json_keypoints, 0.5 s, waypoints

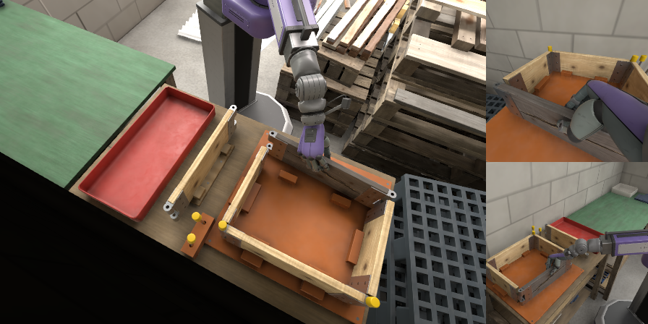R 641 -308 103, 53 26 -81, 40 -92 -4, 12, tips 16 32 122, 20 60 122, 5 59 122, -12 58 119, -27 58 107. Base. Camera 716 -732 745, -33 33 -88, 65 76 3
{"arm": {"points": [577.5, -339.3, 199.7, 634.2, -292.9, 103.2, 647.1, -322.4, 102.0], "thumb": [15.6, 32.2, 122.0], "index": [19.7, 59.5, 122.1], "middle": [4.6, 59.4, 121.8], "ring": [-12.3, 58.2, 119.2], "little": [-27.4, 57.7, 107.3]}, "base": [0.0, 0.0, 0.000]}

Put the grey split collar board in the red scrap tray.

{"arm": {"points": [565.6, -320.6, 298.1, 627.4, -284.0, 201.4, 635.1, -302.4, 201.4], "thumb": [19.2, 63.3, 105.9], "index": [19.6, 43.6, 117.4], "middle": [4.1, 53.0, 119.0], "ring": [-12.2, 56.4, 118.8], "little": [-27.9, 59.1, 108.1]}, "base": [0.1, 0.0, 0.000]}
